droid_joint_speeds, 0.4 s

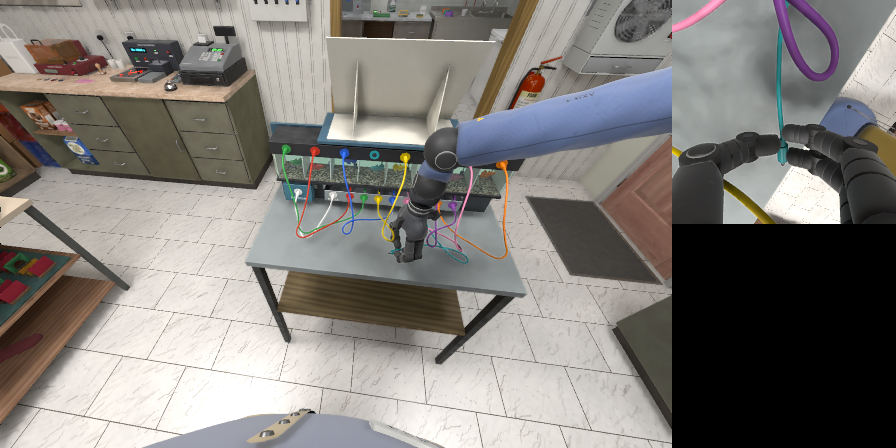R joints 108 34 -124 119 -57 4 -31, 638 -127 67, -3 10 -99, -92 -38 -1, 3, tips 0 -15 159, 15 7 160, -15 14 160. Torso joints 742. Base. Camera 137 5 707, 68 9 -73, 13 -99 0

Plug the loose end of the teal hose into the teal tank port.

[0.21, 0.18, 0.12, 0.40, -0.10, -0.01, 0.89, 1.00, 0.000, 0.010, -0.004, 0.000, -0.008, -0.003, 0.000, -0.008, -0.002, -0.003, 0.000, 0.000, 0.000]
